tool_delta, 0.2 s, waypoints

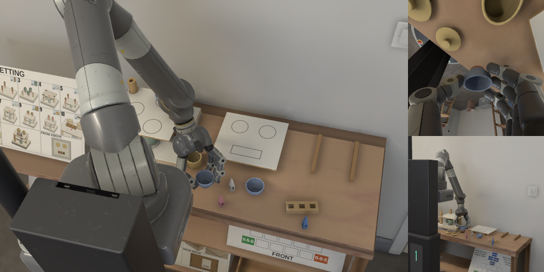R -87 1198 819, 20 91 -35, 86 0 51, 50, tips 0 -34 175, 30 28 177, 0 39 179, -30 29 177. Camera 1302, -6 77 63, 100 7 0

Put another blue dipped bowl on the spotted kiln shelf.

R492498451500499500486t500506499i500500500m500490498r500499500
